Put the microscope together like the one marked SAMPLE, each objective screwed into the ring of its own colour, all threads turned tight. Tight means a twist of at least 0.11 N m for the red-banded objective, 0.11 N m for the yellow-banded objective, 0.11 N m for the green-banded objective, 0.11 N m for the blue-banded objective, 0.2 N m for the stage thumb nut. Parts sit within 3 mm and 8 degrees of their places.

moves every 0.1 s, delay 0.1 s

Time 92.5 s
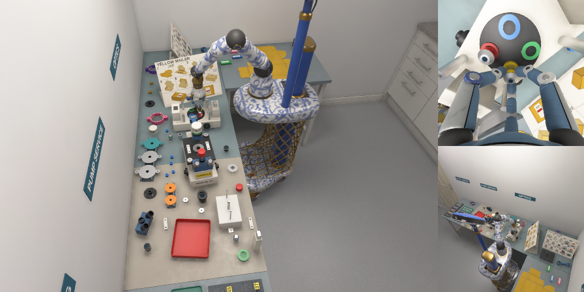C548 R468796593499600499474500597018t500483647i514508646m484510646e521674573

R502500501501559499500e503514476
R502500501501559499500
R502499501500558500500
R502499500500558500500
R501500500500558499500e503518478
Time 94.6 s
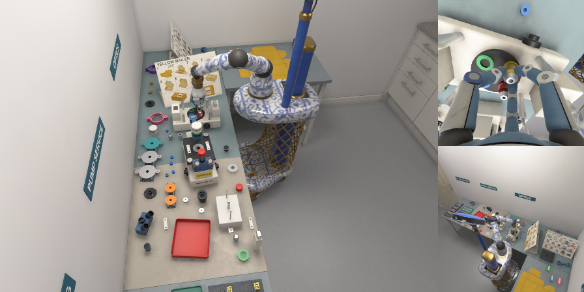C548 R469796593499600500599501489018t500483647i515506646m486512646e524688553

R500499499500513500500
R500499499500516500500i468492481m517477485
R500499499500515500500
R500499499500510500500i468494481m515474485
hold
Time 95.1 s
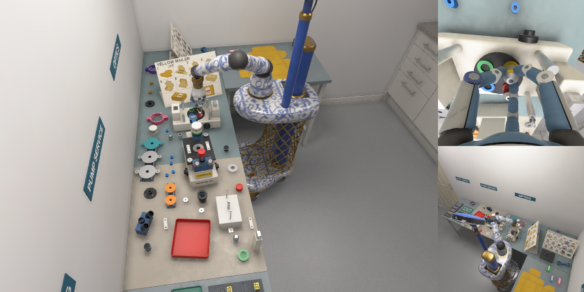C548 R469796594499600500595501468018t500484646i515504646m487514646e524690552

R500499499i468496481m514472484
hold
Rt500517491i475494486m514479488
Rt500506498i491499497m505493498
Rt500499500i501500500m499500500
Rt500499500i501501500m499500500
R500500499t500499499i501502499m498500499
Rt500498499i500502499m498500499
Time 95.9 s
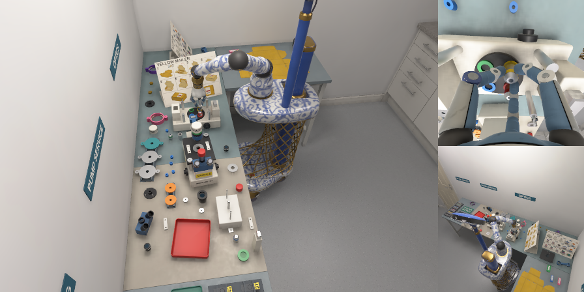C548 R469796593499600500594501467023t500481647i518504647m486515646e524690552

Rt500495499i504505499m494502500
Rt500493500i506508500m492501501
Ri505508500m494499501
Rt500497501i502504501m497497501
Ri501503501
